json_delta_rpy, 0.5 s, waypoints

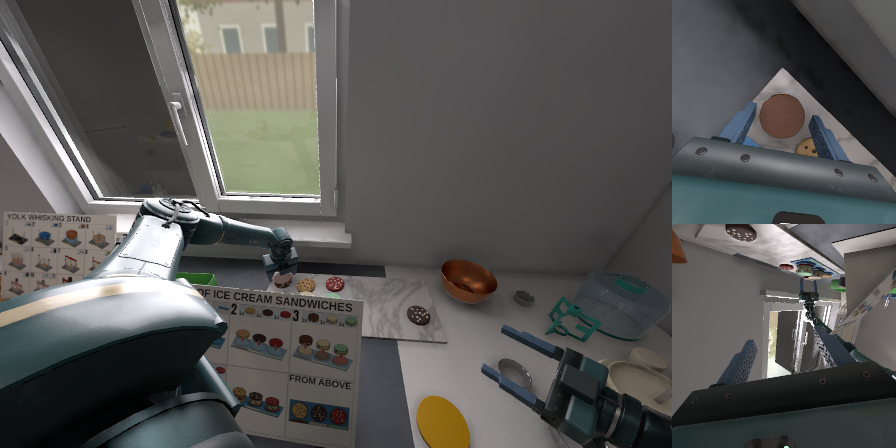R 476 -27 210, 19 97 -16, -94 14 -30, 80. L 456 598 49, 15 31 -94, 90 -43 1, 74. Base. Head 39 30. Camera 100 57 618, 67 54 -50, 63 -78 0

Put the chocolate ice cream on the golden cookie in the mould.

{"right": {"position": {"x": 0.1, "y": 0.1, "z": -0.1}, "rotation": {"roll": 0.1, "pitch": 0.0, "yaw": 0.0}}, "left": {"position": {"x": -0.2, "y": -0.1, "z": -11.0}, "rotation": {"roll": 0.0, "pitch": -0.1, "yaw": 0.0}}, "head": {"pan": -0.1, "tilt": 0.0}}
